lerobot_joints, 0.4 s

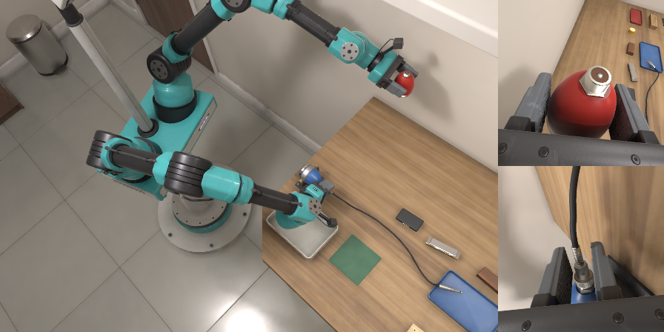R joints -4 58 78 67 42 -32, 730 -9 62, 28 85 -45, -16 -43 -89, 24. L joints -3 39 73 21 1 137, 871 279 328, 92 -18 -35, -20 -98 -1, 60. Camera 952 -580 1396, -33 36 -87, 89 42 -16
{"right_j1.pos": -4.0, "right_j2.pos": 58.1, "right_j3.pos": 78.2, "right_j4.pos": 67.0, "right_j5.pos": 42.2, "right_j6.pos": -31.9, "right_grip.pos": 25, "left_j1.pos": -2.7, "left_j2.pos": 39.2, "left_j3.pos": 73.1, "left_j4.pos": 21.4, "left_j5.pos": 1.0, "left_j6.pos": 136.6, "left_grip.pos": 64}

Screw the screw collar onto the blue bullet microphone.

{"right_j1.pos": -4.3, "right_j2.pos": 57.9, "right_j3.pos": 78.2, "right_j4.pos": 65.9, "right_j5.pos": 41.5, "right_j6.pos": -30.8, "right_grip.pos": 0, "left_j1.pos": -2.7, "left_j2.pos": 39.2, "left_j3.pos": 73.1, "left_j4.pos": 21.5, "left_j5.pos": 1.0, "left_j6.pos": 136.4, "left_grip.pos": 54}
